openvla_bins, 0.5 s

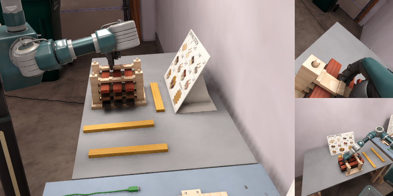R -180 -160 1764, 5 87 48, -7 -48 88, 22, tips 14 29 123, 23 66 125, 7 66 124, -10 43 56, -22 41 51. Base. Camera 796, -5 -89 -46

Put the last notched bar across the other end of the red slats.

128 127 127 128 128 128 70 125 101 139 129 143 132 129 143 134 128 128 128 128 128 128 128 128 128
